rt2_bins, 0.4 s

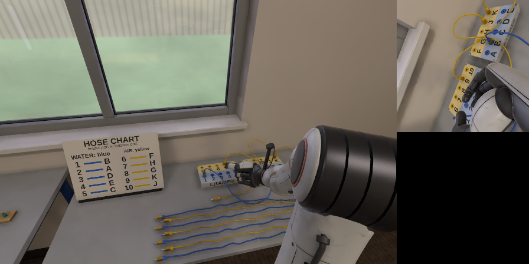R 610 -105 177, 61 75 -26, 48 -61 -62, 10, tips 24 44 155, 25 89 157, 9 61 105, -14 57 94, -30 56 85. Base. Camera 28 140 775, 82 -15 -56, -18 -98 0

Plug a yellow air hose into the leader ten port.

0 119 143 121 89 123 169 237 128 128 128 128 128 128 128 128 128 128 128 128 128 128 128 128 128 128
